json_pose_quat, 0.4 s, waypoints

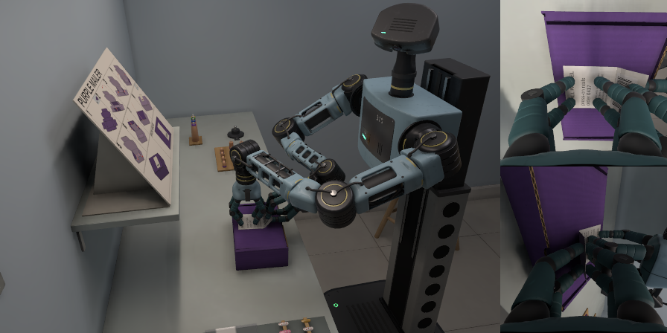R 439 13 853, 81 -9 -58, 57 -7 82, 0, tips 19 -7 131, 19 8 131, -19 8 131, -19 -6 131. L 508 4 845, 1 0 -100, -99 11 -1, 26, tips 19 22 131, 19 -20 130, -19 -20 131, -19 22 131. Base. Camera 677 1056 1620, -15 -86 -49, -98 19 -4
{"right": {"position": [0.439, 0.013, 0.853], "rotation": [0.342, 0.662, 0.591, 0.309], "gripper": 0.000, "thumb": [0.019, -0.007, 0.131], "index": [0.019, 0.008, 0.131], "middle": [-0.019, 0.008, 0.131], "ring": [-0.019, -0.006, 0.131]}, "left": {"position": [0.508, 0.004, 0.845], "rotation": [0.004, -0.668, 0.744, -0.004], "gripper": 0.026, "thumb": [0.019, 0.022, 0.131], "index": [0.019, -0.020, 0.130], "middle": [-0.019, -0.020, 0.131], "ring": [-0.019, 0.022, 0.131]}, "base": [0.000, 0.000, 0.000]}

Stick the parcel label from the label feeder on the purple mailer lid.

{"right": {"position": [0.439, 0.014, 0.856], "rotation": [0.342, 0.661, 0.591, 0.309], "gripper": 0.027, "thumb": [0.019, -0.026, 0.130], "index": [0.019, 0.023, 0.131], "middle": [-0.019, 0.022, 0.131], "ring": [-0.019, -0.027, 0.130]}, "left": {"position": [0.508, 0.005, 0.838], "rotation": [0.000, -0.668, 0.744, 0.001], "gripper": 0.030, "index": [0.019, -0.024, 0.132], "middle": [-0.019, -0.024, 0.132]}}
